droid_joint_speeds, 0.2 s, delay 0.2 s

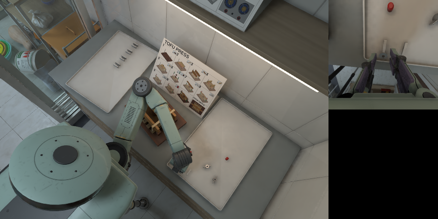R joints -24 106 78 142 71 85 -125, 413 -224 52, 0 0 -100, 11 -99 0, 35. Torso joints 615. Base. Camera 234 -267 1212, 31 24 -92, 63 -77 1

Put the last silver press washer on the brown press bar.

[0.03, -0.05, 0.17, 0.04, 0.16, -0.08, 0.01, 0.71, 0.000, 0.000, 0.000, 0.00]
